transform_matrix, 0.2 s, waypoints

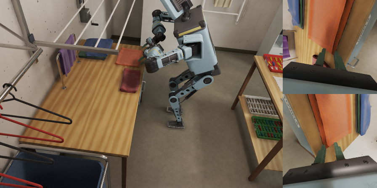R 449 -108 829, 70 0 -72, 72 -1 70, 28. L 455 119 830, 70 0 -72, -72 0 -70, 28. Base. Camera 321 1770 1994, 5 -73 -69, -99 -12 6
right matrix: 0.011 0.716 0.698 0.449 1.000 -0.011 -0.005 -0.108 0.005 0.698 -0.716 0.829; gripper: 0.028
left matrix: 0.000 -0.717 0.697 0.455 -1.000 0.003 0.003 0.119 -0.004 -0.697 -0.717 0.830; gripper: 0.028
base: 0.000 0.000 0.000

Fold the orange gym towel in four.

right matrix: 0.012 0.807 0.590 0.443 1.000 -0.010 -0.008 -0.109 -0.001 0.590 -0.807 0.845; gripper: 0.032
left matrix: 0.009 -0.803 0.595 0.449 -1.000 -0.004 0.009 0.117 -0.005 -0.595 -0.803 0.847; gripper: 0.032
